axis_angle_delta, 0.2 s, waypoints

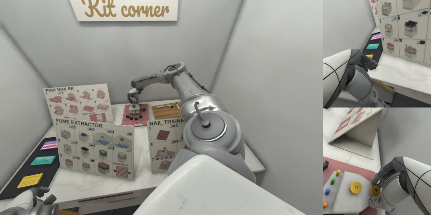R 748 -514 67, 0 0 -100, 93 38 0, 31, tips 15 27 134, 26 74 136, 7 74 135, -11 44 71. L 468 134 133, 0 0 -100, -100 0 0, 104, tips 9 10 133, 25 -112 135, 6 -113 135, -11 -113 131. Base. Head -53 41. Camera 106 -70 660, 45 -60 -66, -80 -61 0

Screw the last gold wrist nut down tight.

right position: -0.1 -0.1 0.0; rotation: 0.02 0.03 1.00 2.4; gripper: 3.1; thumb: 0.0 0.0 0.0; ring: 0.0 0.0 0.0
left position: 0.0 0.0 0.0
base: 0.0 0.0 0.0
head: 0.1 0.0
